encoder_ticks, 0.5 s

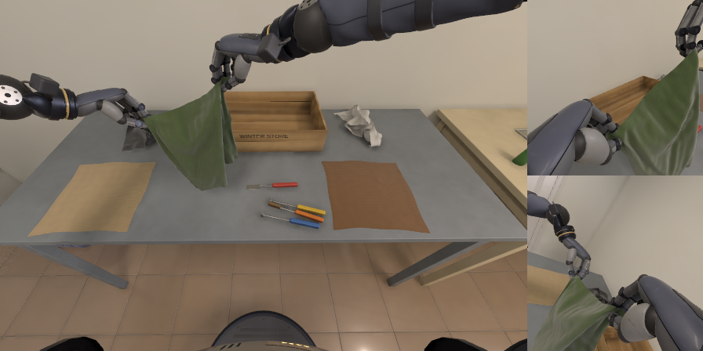R joints 135 15 -133 93 21 13 115, 567 88 394, 15 41 -90, 47 77 43, 0, tips 15 47 121, 21 57 125, 4 54 125, -12 51 122, -27 53 109. L joints 63 75 -54 101 107 -47 8, 561 299 299, 8 -52 -85, -94 25 -24, 0, tips 14 -47 122, 21 -56 126, 4 -54 124, -12 -49 122, -27 -51 110. Torso joints 708. Base. Head 0 50. Camera 127 0 615, 64 0 -77, 0 -100 0
3585,2223,533,3105,2282,2191,3358,0,15,47,121,21,57,125,4,54,125,-12,51,122,-27,53,109,2769,2903,1433,3196,3269,1512,2140,0,14,-47,122,21,-56,126,4,-54,124,-12,-49,122,-27,-51,110,708,0,0,2048,2049,2617

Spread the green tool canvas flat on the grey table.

3584,2143,476,3098,2375,2009,3455,0,18,64,112,20,42,119,4,48,122,-12,51,122,-27,53,109,2812,2829,1449,3098,3197,1492,2061,0,18,-63,114,20,-41,120,5,-48,122,-12,-49,122,-27,-51,110,708,0,0,2048,2049,2617
